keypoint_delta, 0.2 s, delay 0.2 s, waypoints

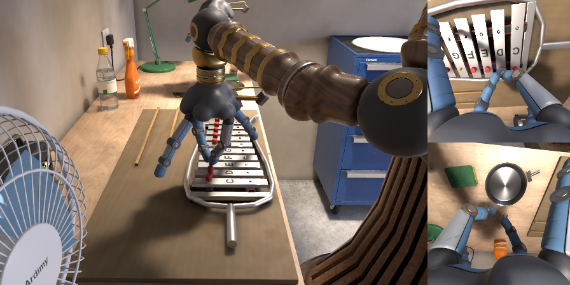R 8 320 1449, 0 100 0, -66 0 -75, 23, tips 0 -21 179, 143 0 160, 0 21 179, -145 0 158. L -5 415 769, 0 100 0, 64 0 -77, 0, tips 0 6 179, 138 0 164, 0 -9 180, -138 0 164. Base. Camera 499, 0 44 90, 100 0 0

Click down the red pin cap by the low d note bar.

R499500501505500501499500494t500500500i504500496m500500500r500500500 L500527493503501497497501504t500489493i496500503m501518489r498500499 B500500500
